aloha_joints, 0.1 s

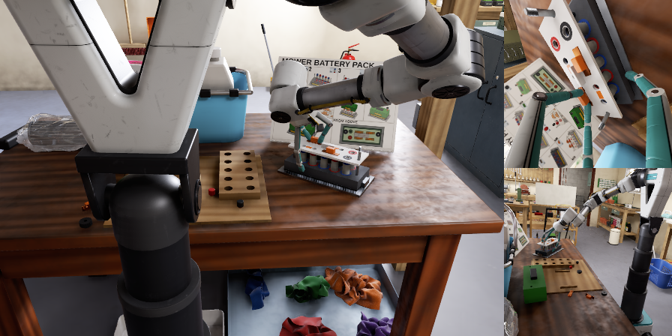R joints 51 47 -88 101 17 -73 -17, 642 -306 99, 54 -31 -78, 10 94 -31, 73, tips 0 -18 199, 79 45 201, -18 10 200. Torso joints 480. Base. Camera -447 -154 596, 88 2 -47, 3 -100 0
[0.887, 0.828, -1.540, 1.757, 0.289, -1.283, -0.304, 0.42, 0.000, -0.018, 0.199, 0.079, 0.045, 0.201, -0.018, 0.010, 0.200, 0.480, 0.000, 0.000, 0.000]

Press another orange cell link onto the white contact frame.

[0.877, 0.817, -1.544, 1.732, 0.281, -1.266, -0.299, 0.33, 0.000, -0.013, 0.198, 0.079, 0.045, 0.201, -0.011, 0.002, 0.197, 0.480, 0.000, 0.000, 0.000]
